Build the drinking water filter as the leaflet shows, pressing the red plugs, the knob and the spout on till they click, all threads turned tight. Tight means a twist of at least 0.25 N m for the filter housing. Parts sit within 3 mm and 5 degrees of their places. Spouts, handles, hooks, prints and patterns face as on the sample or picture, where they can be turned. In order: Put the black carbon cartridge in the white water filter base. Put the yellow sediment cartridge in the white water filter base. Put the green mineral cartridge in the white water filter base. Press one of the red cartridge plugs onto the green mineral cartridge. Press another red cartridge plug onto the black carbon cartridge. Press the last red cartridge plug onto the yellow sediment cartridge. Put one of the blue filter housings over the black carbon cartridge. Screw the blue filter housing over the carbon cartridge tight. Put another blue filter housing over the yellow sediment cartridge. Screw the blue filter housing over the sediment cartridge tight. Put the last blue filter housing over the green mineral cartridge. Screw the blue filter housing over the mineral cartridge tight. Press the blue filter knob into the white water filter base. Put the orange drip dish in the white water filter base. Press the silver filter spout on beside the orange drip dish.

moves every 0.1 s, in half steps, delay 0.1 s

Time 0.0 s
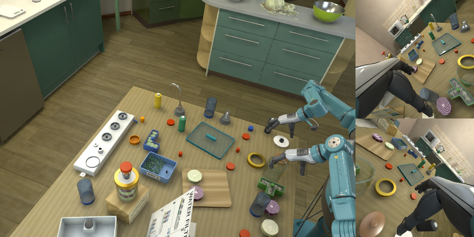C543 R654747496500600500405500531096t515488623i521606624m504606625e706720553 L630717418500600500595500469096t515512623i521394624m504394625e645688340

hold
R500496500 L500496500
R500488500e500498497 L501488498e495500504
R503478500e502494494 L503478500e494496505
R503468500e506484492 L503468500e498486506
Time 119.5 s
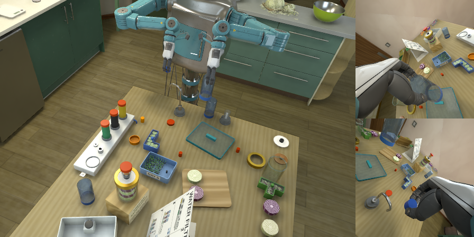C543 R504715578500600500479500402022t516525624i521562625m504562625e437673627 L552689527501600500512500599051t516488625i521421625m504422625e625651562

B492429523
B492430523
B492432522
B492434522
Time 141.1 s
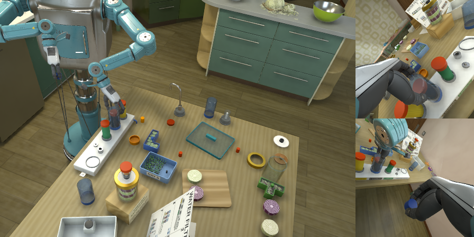C543 R374715542500600500526500403022t515525624i521563625m504562625e295673555 L443746517500600500422500562052t516486624i521419625m504419625e482677571

L502500501499604502500t501473494i500519497m500510498e566472562
L500500503500608503500
L499500502502610501500
L499500502500606500500
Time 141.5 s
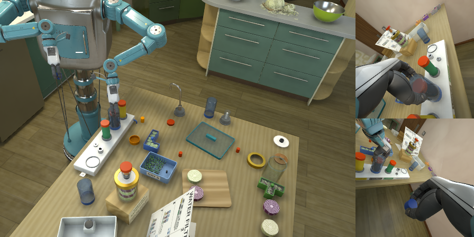C543 R374715542500600500526500403022t515525624i521563625m504562625e295673555 L443746517500600501488499599051t515485624i522419625m504419625e495672584

L498502503499592502500e522472530
L498502503500576503500
L498500503502568501500
L499500502500562500500
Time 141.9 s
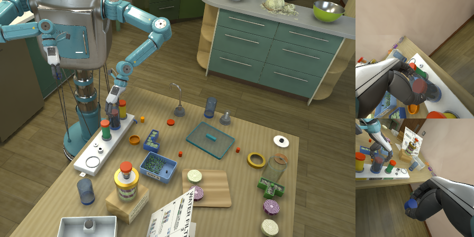C543 R374715542500600500526500403022t515525624i521563625m504562625e295673555 L443746518500600501546499589051t514485624i522419625m504419625e498666588

L499500502500556500500t504474494
L499500502500552500500
L499500502500552500500e495522494
L499500502501562498500e492546494
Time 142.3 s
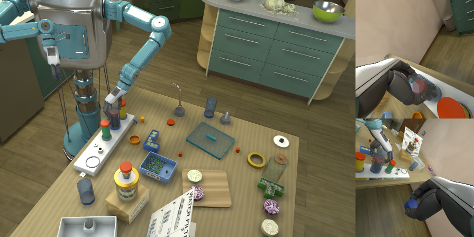C543 R374715542500600500526500403022t515525624i521563625m504562625e295673555 L444746517500600500576500565051t515486624i522419625m504419625e497667586

L499500502501574498500
L498500503502584501500
L499500504502596501500
L499500504500606500500t504473494i499518497
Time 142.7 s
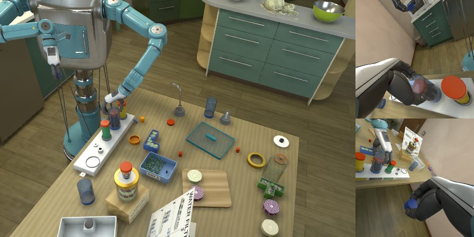C543 R374715542500600500526500403022t515525624i521563625m504562625e295673555 L444746517500600500599500510051t514486624i521420625m504419625e490675579

L499500504500610500500
L499500504500610500500
L499500504501610498500
L500500503500610497500e404494438
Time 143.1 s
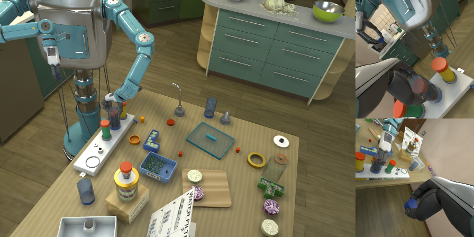C543 R374715542500600500526500403022t515525624i521563625m504562625e295673555 L444746517499600500577501436051t515487624i521421625m504421625e473679564

L500500503500610497500t504471495i499516498m501507499
L502500501500600497500
L502500501501562496500
hold
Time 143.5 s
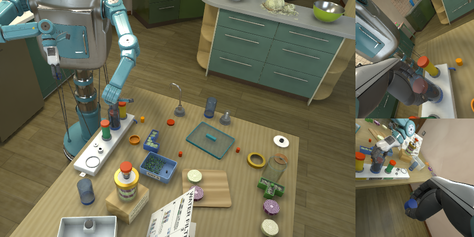C543 R374715542500600500526500403022t515525624i521563625m504562625e295673555 L443746517499600500522500402051t517488624i521421626m504422625e459678557

hold
Lt501472495i500515498m500505499
L503500502501498498500t500486498i500507499m500503499
L503500502501496498500t500501500i499500500m501500500
Li500499500m500499500
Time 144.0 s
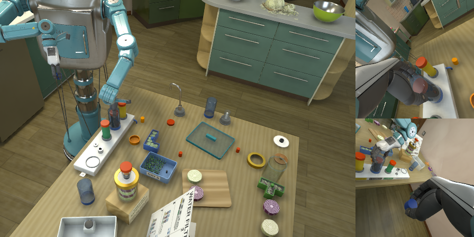C543 R374715542500600500526500403022t515525624i521563625m504562625e295673555 L443746517499600501521501402052t517489624i521421626m504422625e458678557

Lt500501500i500498500m500498500
Lt501500500i500497500m500497500
L503500500498492499500t501502500i500496500m500496500
L502500501498454499500t500504500i500494500m500494500
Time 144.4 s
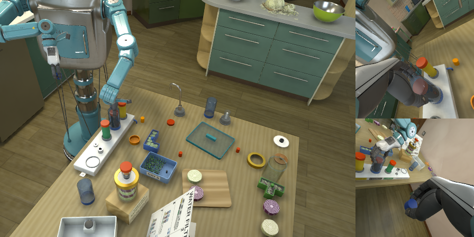C543 R374715542500600500526500403022t515525624i521563625m504562625e295673555 L444746518500600501523501403058t517492624i521419626m504419625e459678557

L502502501498414499500t499502500e560498524
L500500500500394500500t498500500
L500498500500390500500
L499498502500390500500e597492568
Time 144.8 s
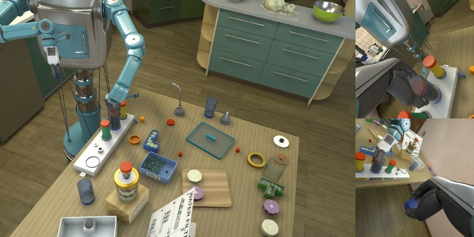C543 R374715542500600500526500403022t515525624i521563625m504562625e295673555 L444747518501600500567500426065t516494624i521414626m504414625e469678562

L499498502499390502500
L498498499499390502500
L498500499499392502500e569478571
L498500499499404502500
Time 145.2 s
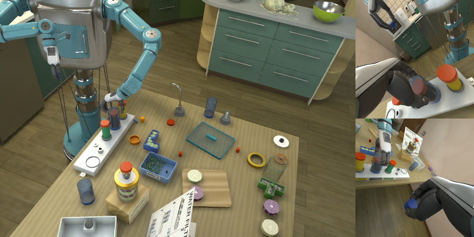C543 R374715542500600500526500403022t515525624i521563625m504562625e295673555 L444747518501600501600499497064t515493624i521413626m504414625e488676577

L498498499499418502500t500499500e535468543
L498498499497426500500
L498500499500434500500
L497500500502442501500
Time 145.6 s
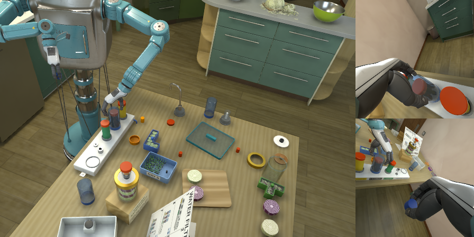C543 R374715542500600500526500403022t515525624i521563625m504562625e295673555 L443747518501600500578499562064t516493624i521413626m504414625e497668587

L499500502499446502500e505484506
L500500500499446502500
L498500499500440500500
L500500497500430500500
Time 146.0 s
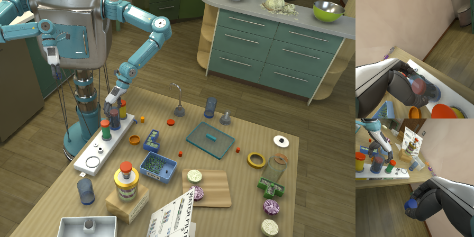C543 R374715542500600500526500403022t515525624i521563625m504562625e295673555 L443747518500600501548499588064t516493624i521413626m504414625e498668588

L501498496500424500500
L501498496498412499500e479520471
L500500497498398499500
L500500497498392499500
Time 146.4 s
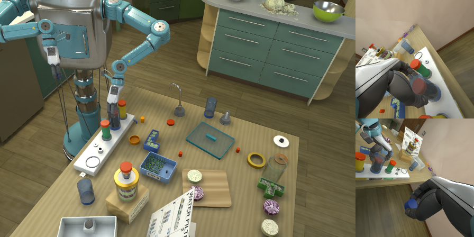C543 R374715543500600500526500403022t515525624i521563625m504562625e295673555 L443746517500600501490499599064t516493624i521413626m504414625e494673583

L501500498500390500500e440522433
L501500498500390500500
L501500498500394497500
L499502502501430498500
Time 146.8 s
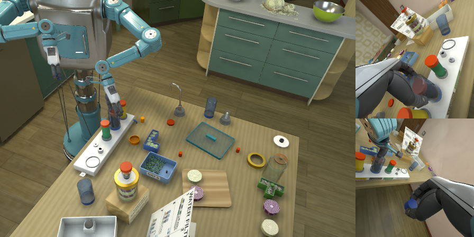C543 R374715542500600500526500403022t515525624i521563625m504562625e295673555 L443746517499600500422500562064t516493624i521413626m504414625e481678570

L499500502501472498500
hold
hold
L500502500500504500500t500498500i500501500m500502500
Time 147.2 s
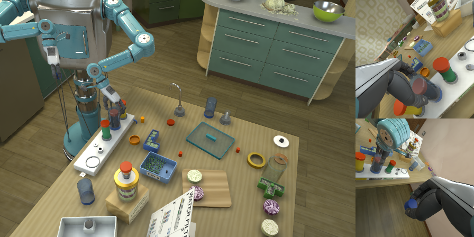C543 R374715543500600500526500403022t515525624i521563625m504562625e295673555 L443746517500600500410500544064t516493624i521413626m504414625e478679568

L500502500500508500500t500492500i500507500m500508500
L500500500502510501500t500489500i500511500m500510500
L500500500502516501500t500496500i500501500m500501500
L500500500500550500500t500490499i500504499m500501499e531480522
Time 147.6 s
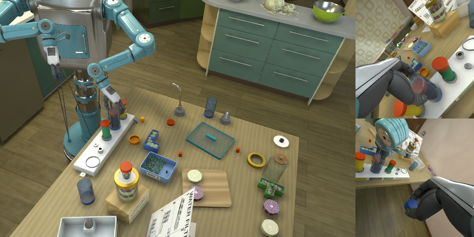C543 R374715542500600500526500403022t515525624i521563625m504562625e295673555 L444747517500600500413500549053t516488625i521418626m504419625e480679569

L497500500500586500500t501480497i500511499m500505499
L499500502500604500500t501475495i500515498m500508498
L499500502499608502500i500515498e563474566
L499500502500610503500t502474495i499519497m501512498
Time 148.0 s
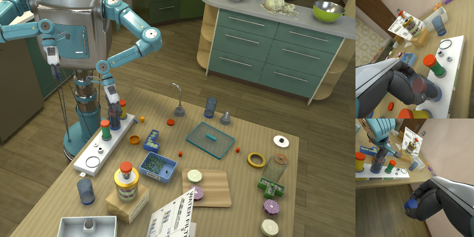C543 R374715543500600500526500403022t515525624i521563625m504562625e295673555 L443747517501600500457500590051t515485624i521418625m503419625e492674580

L499500502502606501500
L499500502502592501500e524474531
L498500503502578501500
L498500503500570503500e501470498
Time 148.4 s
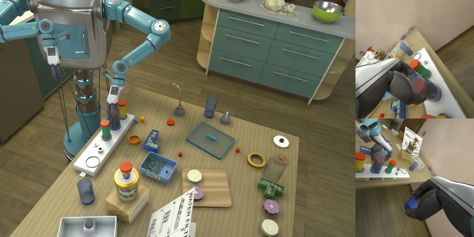C543 R374715542500600500526500403022t515525624i521563625m504562625e295673555 L443747517501600501521499598051t515485624i521419625m503419625e497669587

L498500503499562502500
L498500503500554500500
L497500500501550498500e493508489
L497500500503550500500
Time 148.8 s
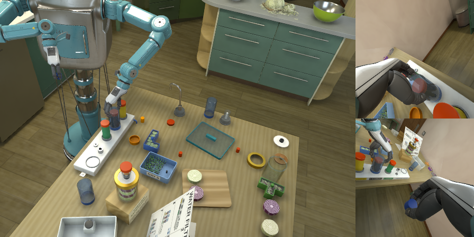C543 R374715542500600500526500403022t515525624i521563625m504562625e295673555 L444747517501600500566500575051t515485624i521419625m503419625e497665586

L498500503502558501500e494542495
L498500503500572500500
L498500503500582500500
L498500503502594501500
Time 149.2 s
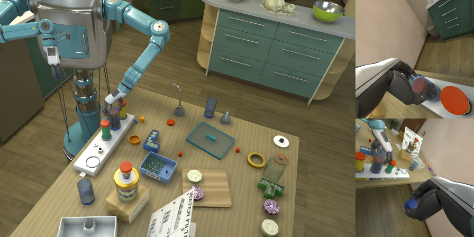C543 R374715542500600500526500403022t515525624i521563625m504562625e295673555 L444747517501600500592499539051t515486624i521419625m503419625e493673583

L499500504502604501500
L499500504500610500500
L498500503500610500500
L499500504501610498500
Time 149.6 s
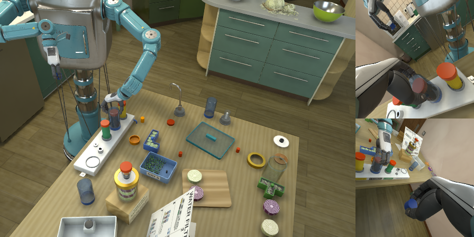C543 R374715542500600500526500403022t515525624i521563625m504562625e295673555 L444747517499600499594500465051t515486624i521420625m504420625e479678569

L499500504501610498500t504472494i500516498m501509498e402496434
L500500503501610498500
L500500503500606497500
L500500503501570496500
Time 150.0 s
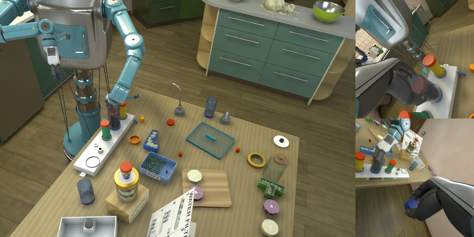C543 R374715542500600500526500403022t515525624i521563625m504562625e295673555 L444747517498600500541500409051t516487625i521421625m504421625e461678558

L500500503502530497500
hold
Rm501496498 L502500504
Lt500476496i499512498m500506499
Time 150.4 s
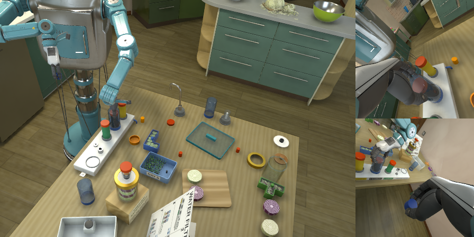C543 R374715542500600500526500403022t515525624i521563625m504562625e295673555 L443747517499600500520500402051t517487625i521421626m504421625e458678557

L502500504500498497500t500491499i500504499m500502499
L502500504500496497500t500501500i500499500m500499500
hold
Lt501500500i500498500m500498500
